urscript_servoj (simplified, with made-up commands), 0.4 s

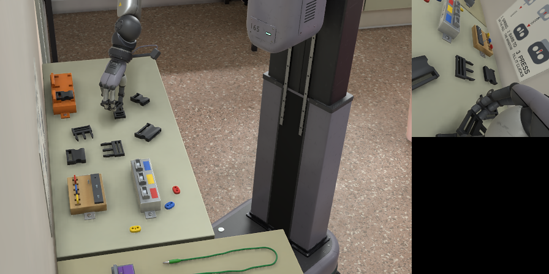R joints 146 68 -3 125 -145 -20 67, 413 -244 55, 0 1 -100, 94 34 1, 29, tips 12 17 104, 20 59 105, 6 59 105, -8 36 47. Torso joints 806. Base. Camera 1320 966 1058, -58 -56 -59, -71 70 3
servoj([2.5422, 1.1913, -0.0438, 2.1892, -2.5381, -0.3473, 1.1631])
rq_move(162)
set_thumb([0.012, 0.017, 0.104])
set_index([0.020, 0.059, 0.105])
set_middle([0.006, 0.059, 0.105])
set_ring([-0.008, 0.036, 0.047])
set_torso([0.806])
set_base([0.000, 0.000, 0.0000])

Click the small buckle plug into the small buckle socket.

servoj([2.5397, 0.9450, -0.2924, 1.9494, -2.4661, 0.2625, 0.9087])
rq_move(209)
set_thumb([0.014, 0.035, 0.100])
set_index([0.019, 0.050, 0.103])
set_middle([0.005, 0.051, 0.103])
set_ring([-0.008, 0.035, 0.048])
set_torso([0.808])
set_base([0.000, 0.000, -0.0001])
